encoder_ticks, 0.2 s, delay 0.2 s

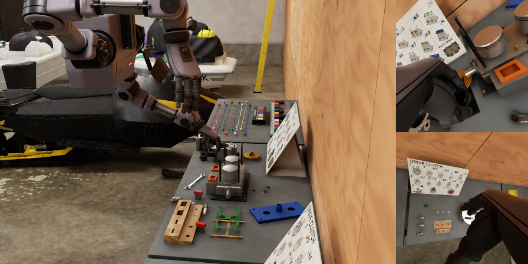R joints 1 118 97 -71 82 -137, 376 -456 1452, -40 23 -89, 71 -54 -46, 96, tips 15 -12 123, 26 105 124, 5 106 125, -16 106 122, -40 102 103. L joints -24 32 90 23 -30 15, 331 482 908, 0 -1 -100, -99 -14 1, 26, tips 14 -26 124, 22 -67 126, 5 -68 125, -12 -42 56, -27 -39 52. Torso joints 698. Base. Camera 614 -1584 1753, -16 93 -33, 99 16 -2
2056,3393,3154,1245,2981,485,96,15,-12,123,26,105,124,5,106,125,-16,106,122,-40,102,103,1777,2415,3075,2311,1705,2215,26,14,-26,124,22,-67,126,5,-68,125,-12,-42,56,-27,-39,52,698,0,0,2048

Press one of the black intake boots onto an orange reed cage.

2055,3394,3154,1246,2980,486,96,15,-12,123,26,105,124,5,106,125,-16,106,122,-40,102,103,1822,2262,3098,1902,1516,2690,11,20,-65,106,20,-45,118,5,-48,117,-12,-43,56,-27,-40,51,698,0,0,2048
